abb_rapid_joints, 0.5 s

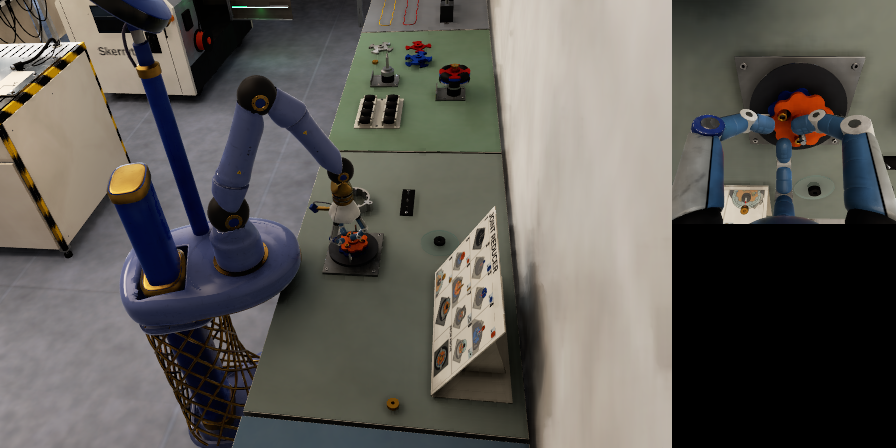R joints -15 18 -7 134 4 29 -38, 375 47 85, -1 0 -100, 74 67 -1, 21, tips 0 -20 132, 15 8 132, -15 9 132. Torso joints 586. Base. Camera 257 -1249 1249, 5 76 -65, 98 -15 -9
MoveAbsJ [-15.2,18.1,-7.2,134.1,4.4,28.8,-37.8], vmax, fine, tool0;
g_MoveTo 20.8;
Set_thumb [0.0,-19.9,132.5];
Set_index [15.5,8.2,132.1];
Set_middle [-15.5,8.8,132.2];
Set_torso [586.4];
Set_base [0.0,0.0,0.0];

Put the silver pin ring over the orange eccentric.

MoveAbsJ [-22.1,15.9,-5.5,128.2,2.4,36.8,-28.3], vmax, fine, tool0;
g_MoveTo 82.6;
Set_thumb [0.0,-52.0,146.8];
Set_index [46.8,27.1,146.9];
Set_middle [-46.8,26.4,147.0];
